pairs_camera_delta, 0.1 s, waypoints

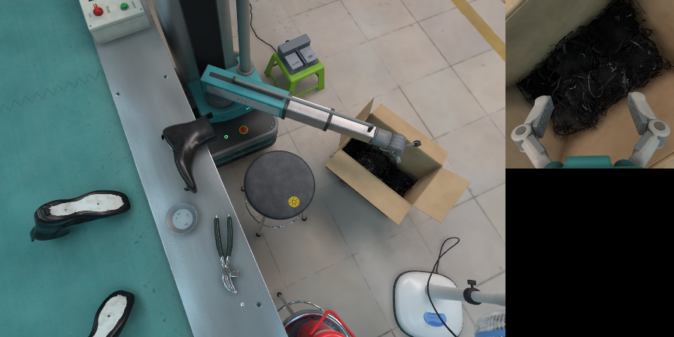R 692 -69 1501, 40 20 89, 20 93 -30, 70. Camera 1745, 0 -31 -95

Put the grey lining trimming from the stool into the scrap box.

position x=+0 y=-11 z=-33 rotation rx=+0.2 ry=+0.9 rz=+0.3
